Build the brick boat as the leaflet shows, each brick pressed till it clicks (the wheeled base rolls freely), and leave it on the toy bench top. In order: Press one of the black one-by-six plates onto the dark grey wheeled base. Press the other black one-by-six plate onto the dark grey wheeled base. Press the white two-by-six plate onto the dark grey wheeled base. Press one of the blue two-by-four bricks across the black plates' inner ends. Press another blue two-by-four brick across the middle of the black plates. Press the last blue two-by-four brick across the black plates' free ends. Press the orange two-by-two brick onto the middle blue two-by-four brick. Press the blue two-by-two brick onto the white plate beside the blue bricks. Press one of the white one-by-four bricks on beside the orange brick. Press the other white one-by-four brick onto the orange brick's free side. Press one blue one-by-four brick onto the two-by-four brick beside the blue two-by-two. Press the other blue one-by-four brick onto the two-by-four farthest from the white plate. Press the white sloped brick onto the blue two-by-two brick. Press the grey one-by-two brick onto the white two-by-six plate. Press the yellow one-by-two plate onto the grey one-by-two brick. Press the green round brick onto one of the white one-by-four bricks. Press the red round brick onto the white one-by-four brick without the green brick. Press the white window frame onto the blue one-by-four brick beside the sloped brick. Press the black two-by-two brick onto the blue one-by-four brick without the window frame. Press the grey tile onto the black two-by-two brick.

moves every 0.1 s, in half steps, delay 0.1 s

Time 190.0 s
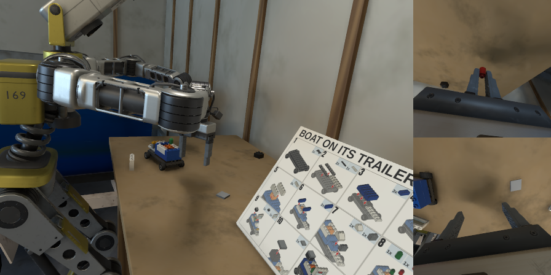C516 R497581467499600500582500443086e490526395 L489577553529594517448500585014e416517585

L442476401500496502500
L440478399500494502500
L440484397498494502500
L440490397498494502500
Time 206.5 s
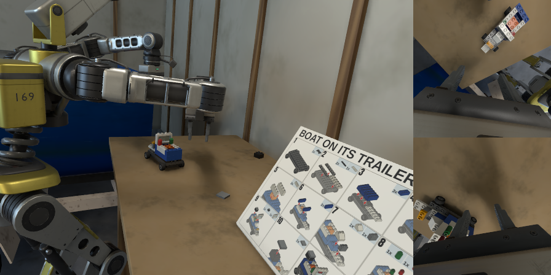C516 R496581528500600500600500498054e504526456 L445546541500600500464500407076e378501565

B502500549
L502500500 B502500535
R502500498 B501500519
L502500498
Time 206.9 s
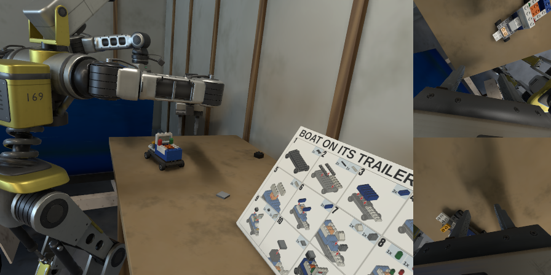C516 R484581547500600500599500514054e504526478 L432545551500600500479500402076e362501565

R502500498 L502500498
hold
hold
R500500500
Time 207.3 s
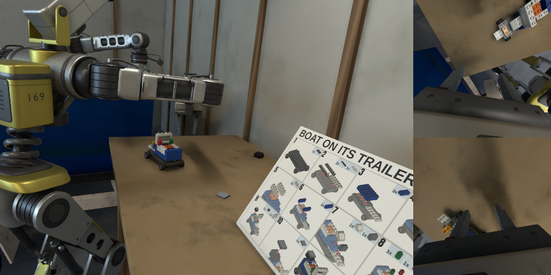C516 R485581547500600500599500514054e504526477 L432546551500600500479500402076e362501564

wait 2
R524498503506508500500
R552498507512518501500
R581504511518528501500
R601508516522534501500
